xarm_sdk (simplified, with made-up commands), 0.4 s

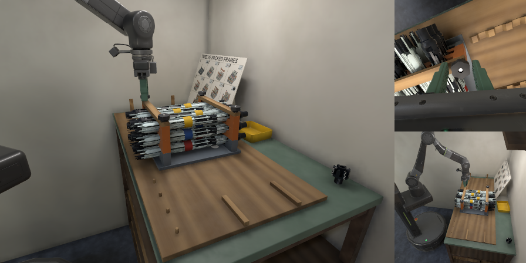R 490 -287 171, 0 0 -100, 87 50 0, 39. Base. Camera -151 -734 343, 87 34 -37, 37 -93 1
arm.set_servo_cartesian([490.4, -287.3, 170.8, 179.8, -0.2, 119.7])
arm.set_gripper_position(300)
base.move(0.0, 0.0, 0.0)

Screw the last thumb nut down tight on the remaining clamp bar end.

arm.set_servo_cartesian([490.5, -287.5, 170.7, 180.0, 0.0, 122.6])
arm.set_gripper_position(0)
base.move(0.0, 0.1, 0.0)
